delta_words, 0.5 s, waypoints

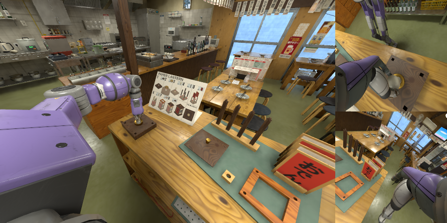R 504 201 -49, 0 100 0, 65 0 76, 96, tips 15 -12 123, 21 106 124, 4 106 125, -13 107 122. L -194 447 554, -13 88 46, -26 -47 84, 23, tips 16 -19 124, 15 -70 125, 6 -44 63, -10 -42 56. Base. Head 40 37. Camera 555, 0 60 80, 100 0 0

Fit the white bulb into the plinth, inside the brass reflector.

R right 0 L left 2 near 1 cw 29 close 15t500485497i502514497m500499499r500499499 B500500500 E500500
